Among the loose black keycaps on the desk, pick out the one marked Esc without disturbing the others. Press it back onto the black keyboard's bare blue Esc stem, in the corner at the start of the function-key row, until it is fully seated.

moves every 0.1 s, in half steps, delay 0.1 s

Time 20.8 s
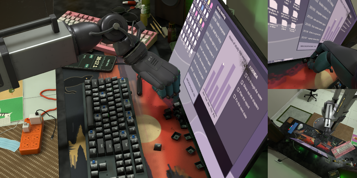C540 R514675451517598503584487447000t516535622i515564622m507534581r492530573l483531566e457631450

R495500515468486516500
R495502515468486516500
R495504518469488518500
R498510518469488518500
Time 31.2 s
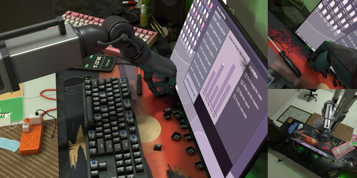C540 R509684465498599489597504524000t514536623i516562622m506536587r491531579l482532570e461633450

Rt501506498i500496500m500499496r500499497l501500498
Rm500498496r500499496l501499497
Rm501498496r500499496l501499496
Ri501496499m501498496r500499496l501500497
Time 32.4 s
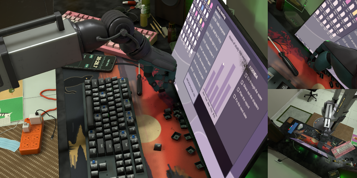C540 R509678465499599490596504529000t515537622i516562622m506534580r492529572l483531564e461629449

R484482505500472500500
R480490506500466500500
R476492506500464500500
R476492506500462500500
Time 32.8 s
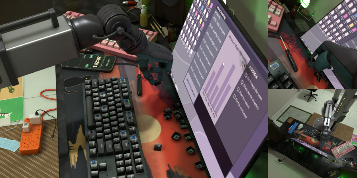C540 R505674467502599489587504549000t515537622i516562622m506534578r492529571l483531563e459625446

R476494506501460502500
R477494508501460502500
R477494508501462502500
R477494508500462500500
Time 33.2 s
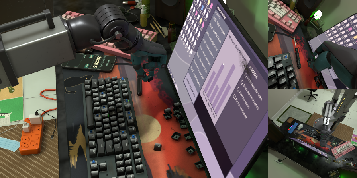C540 R500672469505599490570504572000t515537622i516562622m506534578r492529571l483531563e458623442

R477494508500462500500
R476494506501462502500
R476496506501462502500
R474500507501462502500
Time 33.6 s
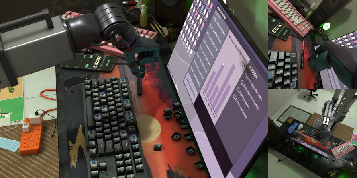C540 R495670471508599492547504588000t515537622i516562622m506534578r492529571l483531563e458622440

R473504510501460502500
R473506510498460501500
R473506510498462501500
R472504509501462502500
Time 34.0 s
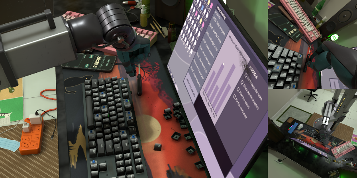C540 R489671473510599494520504598000t515537622i516562622m506534578r492529571l483531563e459622440

R474504507501462502500
R477506508501466502500
R481506508501472502500
R486510504498480501500
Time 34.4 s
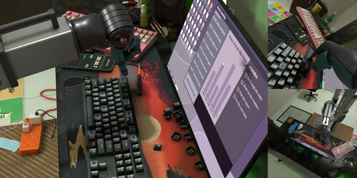C540 R484671476510599497494504600000t515537622i516562622m506534578r492529571l483531563e460623441

R491514501498488501500
R494512499
R499508498501498502500
hold
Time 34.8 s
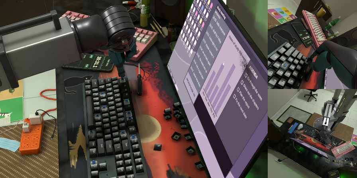C540 R482673476510599497486504599000t515537622i516562622m506534578r492529571l483531563e461624442

hold
hold
R501502497500502500500
R501504497500504500500
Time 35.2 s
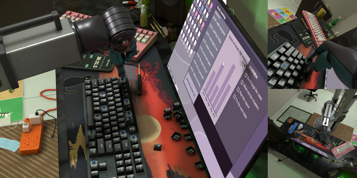C540 R482674476510599498486504599000t515537622i516562622m506534578r492529571l483531563e461624442

R502506499500506500500
R502506499499508498500
R502508499499508498500
R501510497
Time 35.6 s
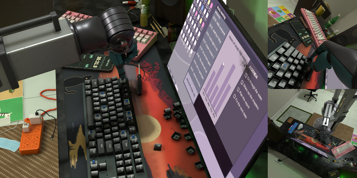C540 R483674476510599496491505599000t515537622i516562622m506534578r492529571l483531563e461625442

R501512497
R501512497t502505498
R499512498
R499510498
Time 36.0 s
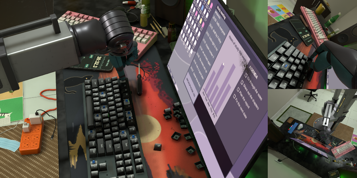C540 R483677476510599496492505600000t515538622i516562622m506534578r492529571l483531563e460627442

R501508497
R501508497
R501508497
R499508498
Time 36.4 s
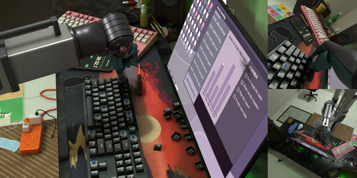C540 R483678476510599496492505600000t516538622i516562622m506534578r492529571l483531563e460628442

R499508498
R499508498
R501500497
hold
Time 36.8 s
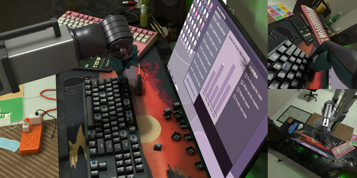C540 R483679476510599496492505600000t515537622i516563622m506534578r492529571l483531563e460629442

hold
hold
hold
hold
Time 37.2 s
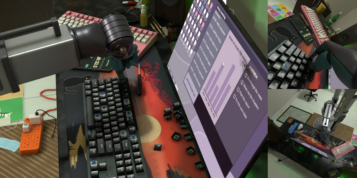C540 R483679476510599496492505600000t516538622i516563622m506534578r492529571l483531563e460629442

Rt500503499i500497499
Rt500501500i500499500r500500499
Rt500499500i500501500r500500499l499500500
Rr499500500l499500500
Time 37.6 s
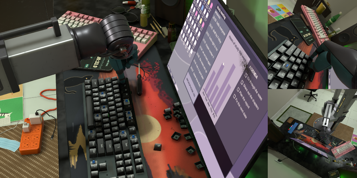C540 R483679476510599496492505600000t515537622i516563622m506534578r492529571l483531563e460629442

Rt500499500i500501500r499500500l501500500
Rt500499500i500501500r500500501l501500500
Rt500498500i500502500r501500500
Ri500502500
